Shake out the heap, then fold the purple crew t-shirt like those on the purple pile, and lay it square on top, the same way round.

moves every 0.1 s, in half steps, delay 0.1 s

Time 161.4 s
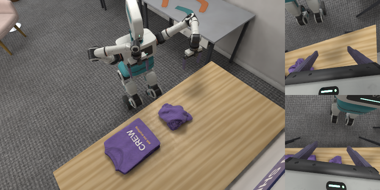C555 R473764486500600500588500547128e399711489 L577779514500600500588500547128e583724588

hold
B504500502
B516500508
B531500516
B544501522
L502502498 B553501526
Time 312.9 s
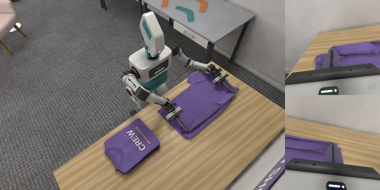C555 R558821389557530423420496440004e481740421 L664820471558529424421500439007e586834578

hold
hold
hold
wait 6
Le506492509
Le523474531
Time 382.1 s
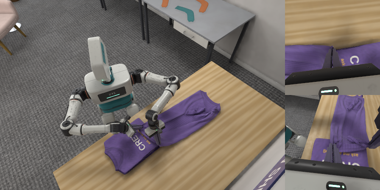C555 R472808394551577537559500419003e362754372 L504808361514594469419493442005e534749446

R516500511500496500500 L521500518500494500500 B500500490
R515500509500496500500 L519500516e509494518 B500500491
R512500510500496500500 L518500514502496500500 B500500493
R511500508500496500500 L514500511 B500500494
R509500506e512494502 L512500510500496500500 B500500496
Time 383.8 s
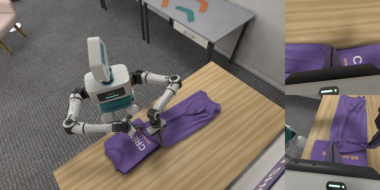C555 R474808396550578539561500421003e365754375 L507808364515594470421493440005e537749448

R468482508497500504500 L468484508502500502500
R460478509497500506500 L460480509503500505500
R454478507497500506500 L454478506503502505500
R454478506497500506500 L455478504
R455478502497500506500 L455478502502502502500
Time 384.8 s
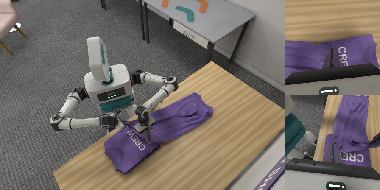C555 R453798397544583533561500420003e348745377 L486798365510596473420491440005e529743439

R453482489497500506500e465484512 L455480489502500502500
R452484487497500506500e466492510 L456484487502500502500
R454490483497500506500e468498508 L454490483501500504500
R455494477497500506500e470498509 L455494479
R456498473e470500509 L458498476
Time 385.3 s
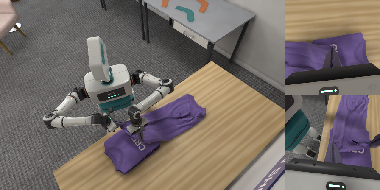C555 R440793394541586530560500420003e338743380 L473793362507596475420490441004e521740432

R459500472499498504500 L459500472500502502500
R461500470497500504500 L461500468
R463500469497500504500 L463500469502500502500
R470500474 L470500474
R481500480500500502500 L481500480
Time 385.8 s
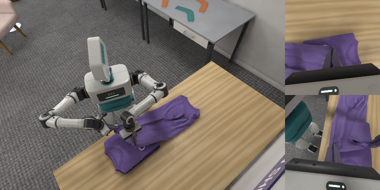C555 R428793385538588529561500420003e330745382 L461793353505597476420490441004e508739423

R492500490 L492500490
hold
L500500500
hold
hold
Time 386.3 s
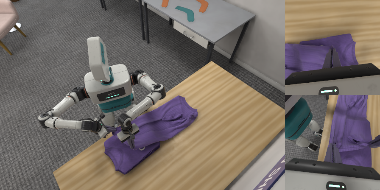C555 R427793383537588529560500420003e329745382 L460793352505597476420489441004e507740422

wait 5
R495504495 L495504493
R490508488500500502500 L490508488
R483514481 L483514481502500500500
R480520478498500502500 L480518476
R478522475 L477522473
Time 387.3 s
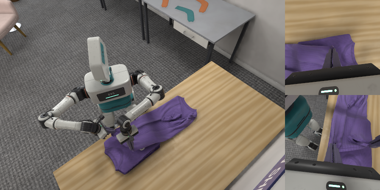C555 R424795380537589528560500420003e327747382 L457795348505597477420490440004e503741419

R478522475497500504500 L479522474
R480524476 L479524474
R482524476 L480526476500500502500
R482526476498500502500 L480526476
R484528477 L482526476
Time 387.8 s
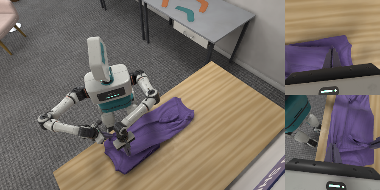C555 R419802374535590527561500420003e325750382 L452802342504597477420490440004e495745414

R486528479 L482528476
R486528479500500502500 L482528476
R488528479e498504500 L484528479
R489528482500500502500 L486528479
R490524486498500502500 L489524484
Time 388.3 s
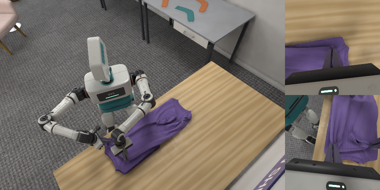C555 R415809369534590526561500421003e324753382 L448809336504597477420490440004e489749411

R492520490 L492518488
R495512493 L495510493
hold
hold
hold
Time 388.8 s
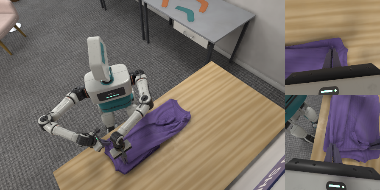C555 R414812367534590526561499421003e323754382 L446812334505597477420489440005e486751410

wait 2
R496506499500500502510 L497504495502500500510
R493504503500500502520 L493502493502500500520
R493504507 L489502492
R492506509500500502530 L489504494500502500530
R494502509 L491502494
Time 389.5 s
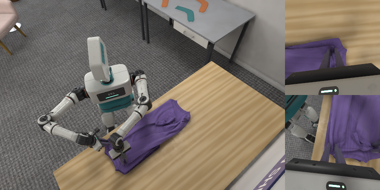C555 R413812368534591526561500421033e322754382 L444812332505597478420490441034e483752409

R495502507500500500505 L495502495500500500510
R495502507 L493502493
L493502495
hold
R500502502 L496502497
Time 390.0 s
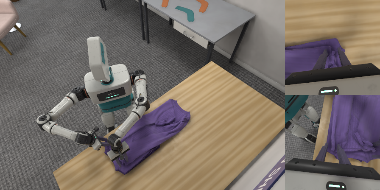C555 R412812369534591525561499421038e320754383 L443812331505597478420490441045e480752409

hold
hold
hold
R493498507502500502500 L491500496
R483494515 L477496492498500502500
R475494522 L462496485
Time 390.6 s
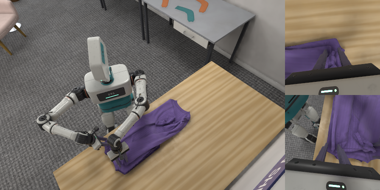C555 R411812370533591526561500421038e319754384 L441812330505597478420490441044e477753409

R474492521500502500500 L459494480
R481478515499510504500 L472480487496506501500
R492460509499518508500 L493462495492514500500
R501450504499520508500 L507452497490516500500
R504450503499520506500 L504456499492518500500
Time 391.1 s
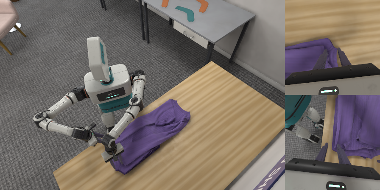C555 R406806374532592522553501415038e315750387 L435806327503596473416487447044e473750409

R502460502499524506500e502470511 L504470499494522499500
R504472503499528504500e498474512 L506486499496526499500
R506480503500530502500e496480511 L508494501496530499500
R506484503500530502500 L508498501496532497500
R505484505500530502500 L510500502496532497500
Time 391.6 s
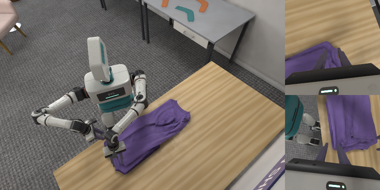C555 R407797375533593514533502406038e315745390 L436800327497595469407486466044e479748410

R507484505500532502500 L512500502498530498500
R507486503500532502500 L514500503498530498500
R507486505502530500500 L514498503496532497497
R507486505502530500500 L515498505496532497500
R507488505500532502500 L517500505498530498500
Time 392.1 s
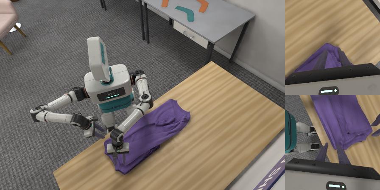C555 R409793376534594504504503400038e314741392 L439800328490594468401488495044e487749411

R509490506500532502500 L520500504498530498500
R509490506500530502500 L520500504496532497500
R509490506500530502500e510474510 L521500506496532497500
R509490506500532502500e512472510 L523500506496530497500
R511492508502532500500e515474509 L523498506498530498500
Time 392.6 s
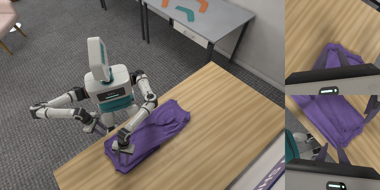C555 R411790378531595493472502404038e317734395 L445800329483594469404491527041e497751413

R511494508502530500500 L524498504498532498500
R511494508500530502500 L528500505496532497500
R511494506500532502500 L529500508496532497500
R513494509500532502500 L529500508498532498500
R513496509500530502500 L531500508498530498500
